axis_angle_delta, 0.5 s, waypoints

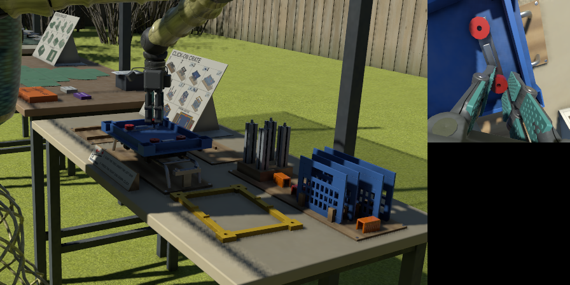R 607 72 138, 1 -1 -100, 52 85 0, 23. Base. Camera -112 -1554 562, 48 83 -27, 87 -49 5

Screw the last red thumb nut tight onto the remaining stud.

position: 0.1 0.0 -0.6; rotation: 0.01 0.00 -1.00 5.5; gripper: 1.4
base: 0.0 0.0 0.0
